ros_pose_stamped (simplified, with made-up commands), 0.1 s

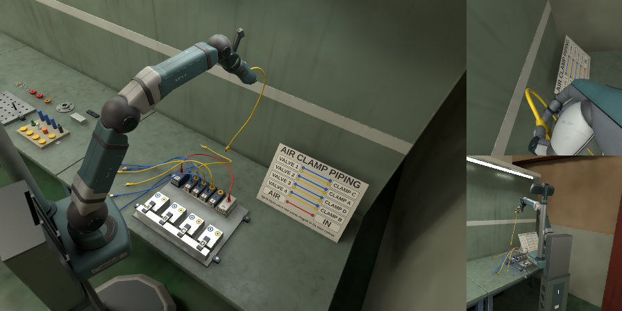R 737 101 609, 58 65 -49, 35 -74 -57, 2, tips 19 33 108, 19 54 109, 7 45 63. Base. Camera 44 -645 1156, 48 53 -70, 79 -60 9
pose: {position: {x: 0.7372, y: 0.1012, z: 0.6090}, orientation: {x: -0.860, y: -0.055, z: -0.362, w: 0.354}}
gripper: {position: 0.0016}
thumb: {thumb_x: 0.0189, thumb_y: 0.0327, thumb_z: 0.1077}
index: {index_x: 0.0188, index_y: 0.0539, index_z: 0.1090}
middle: {middle_x: 0.0068, middle_y: 0.0447, middle_z: 0.0626}
base: {forward: 0.0000, left: 0.0000, turn_left: 0.000}

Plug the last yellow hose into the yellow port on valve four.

pose: {position: {x: 0.7277, y: 0.0664, z: 0.6437}, orientation: {x: -0.857, y: -0.043, z: -0.385, w: 0.341}}
gripper: {position: 0.0000}
thumb: {thumb_x: 0.0208, thumb_y: 0.0546, thumb_z: 0.0937}
index: {index_x: 0.0242, index_y: 0.0314, index_z: 0.0915}
middle: {middle_x: 0.0068, middle_y: 0.0447, middle_z: 0.0627}
